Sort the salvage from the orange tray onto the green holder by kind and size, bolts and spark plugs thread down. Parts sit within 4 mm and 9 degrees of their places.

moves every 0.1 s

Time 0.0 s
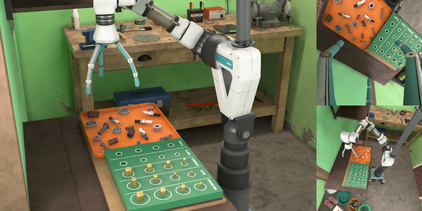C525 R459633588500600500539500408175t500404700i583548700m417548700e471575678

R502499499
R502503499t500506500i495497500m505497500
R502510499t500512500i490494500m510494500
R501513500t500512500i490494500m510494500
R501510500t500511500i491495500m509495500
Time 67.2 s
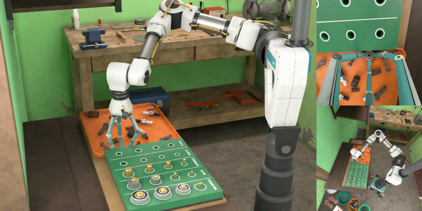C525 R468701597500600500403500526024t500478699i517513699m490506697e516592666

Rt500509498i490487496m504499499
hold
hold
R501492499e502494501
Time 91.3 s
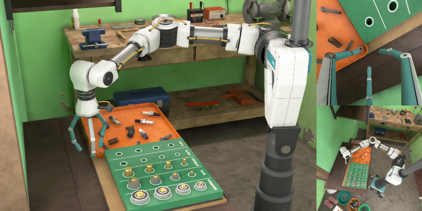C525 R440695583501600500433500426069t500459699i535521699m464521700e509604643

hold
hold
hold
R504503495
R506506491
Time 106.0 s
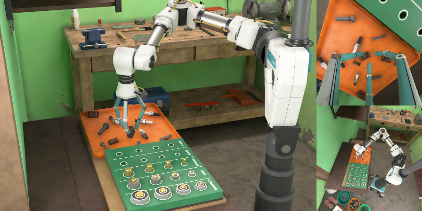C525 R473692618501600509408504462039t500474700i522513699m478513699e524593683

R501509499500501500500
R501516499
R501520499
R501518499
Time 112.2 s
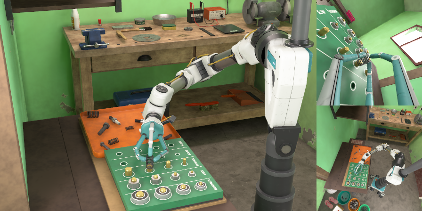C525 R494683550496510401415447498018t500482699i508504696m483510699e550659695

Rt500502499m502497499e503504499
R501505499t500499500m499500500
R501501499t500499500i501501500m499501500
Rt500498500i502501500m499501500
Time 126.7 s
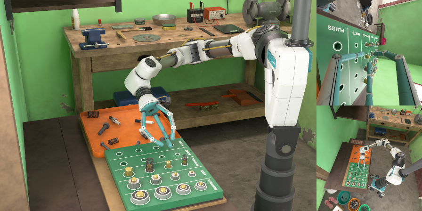C525 R508682574538549421474424441035t500476699i520512700m479512700e541640699

R475496518508491522500
R474496519508490522500
R474497519508489522500
R474498519508488522500
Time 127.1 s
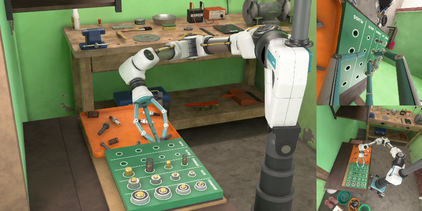C525 R499682581532563430500426433035t500476699i520512700m479512700e538634699

R474499519509488521500
R473499520509487520500
R473500520510487519500
R474501520510486519500
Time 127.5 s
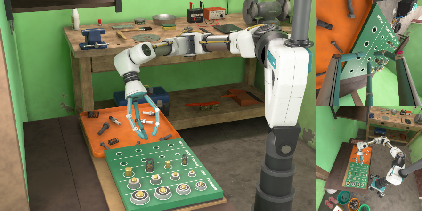C525 R490683589526576440526435428035t500476699i520512700m479512700e535631697

R474502519510486519500
R474502518510485518500e491488493
R475503518511485517500
R475503518511484517500
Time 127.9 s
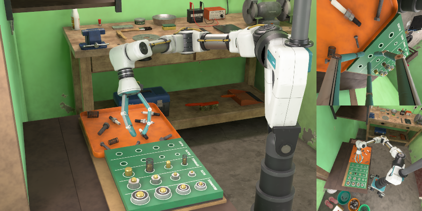C525 R481685596518586453549450428035t500476699i520512700m479512700e532627695

R476504517512484516500
R477504516512483516500
R478505515513483515500
R480506514513483514500
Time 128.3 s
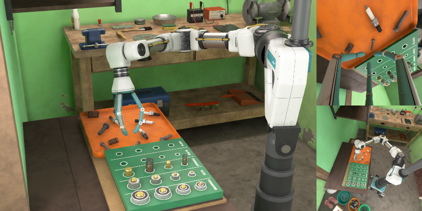C525 R472687602510594467569469434035t500476699i520512700m479512700e529625691

R481506513513482513500
R483507513514482512500
R485508510514482512500
R487508509514482511500
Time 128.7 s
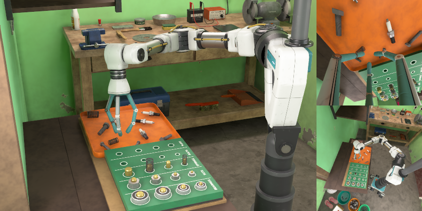C525 R466690608502598482584489447035t500476699i520512700m479512700e526623688

R489507506513484510500
R493506504511487507500
R496503502507492505500
hold
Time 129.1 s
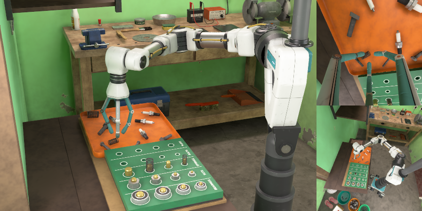C525 R462693611495600495592502460035t500476699i520512700m479512700e524623685

hold
hold
hold
R501504498500499500500
R501509498
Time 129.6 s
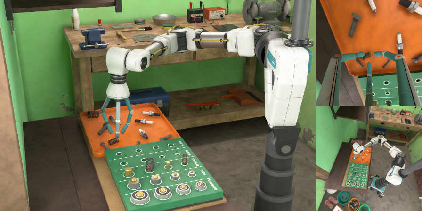C525 R462693611494600495592504461035t500476699i520512700m479512700e524623685

R501515498e500505499
R501518499
R501516499
R501512499
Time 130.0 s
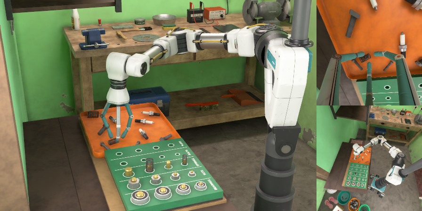C525 R462698611494600495592504462035t500476699i520512700m479512700e525624685

R501507499
hold
hold
Rt500503500i498498500m503498500
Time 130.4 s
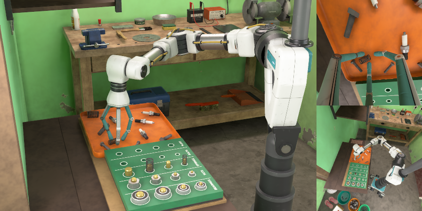C525 R462700611494600495592504462035t500476699i520512699m479512700e525625685

Rt500508500i493496500m508495500
Rt500504500i498499500m502499500
Rt500505499i493496498m507496498
Rt500508497i490494496m511493495
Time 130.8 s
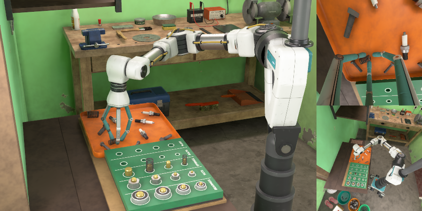C525 R462700611494600495592504462023t500482699i515509699m484510700e525625685

Rt500509497i489494497m511493496
R501498499m508493497
R501494499i498499500m505491498
R501489499
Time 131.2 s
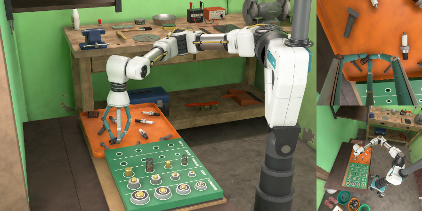C525 R462700611494600495592504462013t500484698i506504696m488510698e525625685

R501481499m505490498
R501477499
R501480499
hold
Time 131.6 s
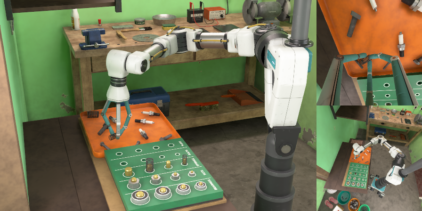C525 R462694611494600495592504462013t500484698i506503696m487509699e524623685

hold
hold
hold
R502497498498503498500
R503495497496507497500
